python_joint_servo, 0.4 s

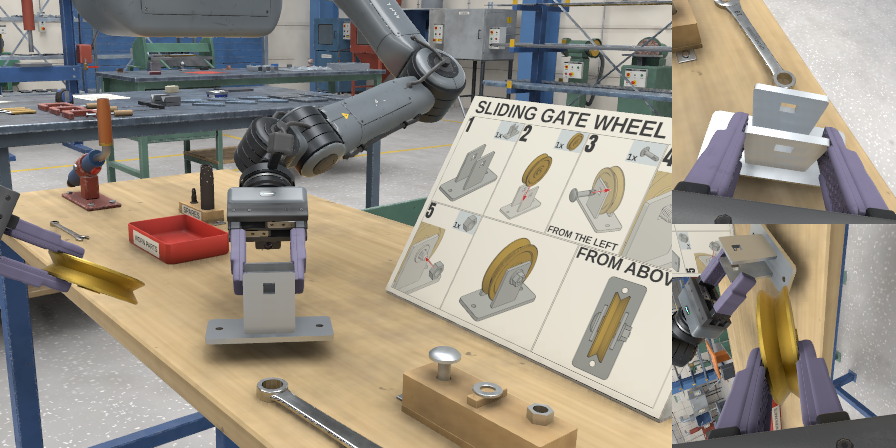R joints 78 61 -109 67 -55 64 -90, 463 -366 127, -8 85 -52, 15 -50 -85, 24. L joints 48 12 -92 92 8 -55 -115, 500 -149 81, 70 -43 -57, -52 -85 0, 56. Torso joints 513. Base. Camera 1181 -567 355, -77 58 -25, 60 80 1
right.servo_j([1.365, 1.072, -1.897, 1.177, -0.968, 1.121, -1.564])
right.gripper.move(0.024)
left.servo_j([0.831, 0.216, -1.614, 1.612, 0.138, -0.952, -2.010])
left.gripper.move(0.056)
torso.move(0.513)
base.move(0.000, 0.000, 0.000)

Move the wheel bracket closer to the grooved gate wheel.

right.servo_j([1.366, 1.064, -1.905, 1.159, -0.968, 1.148, -1.573])
right.gripper.move(0.000)
left.servo_j([0.867, 0.265, -1.573, 1.613, -0.086, -0.687, -2.030])
left.gripper.move(0.046)
torso.move(0.514)
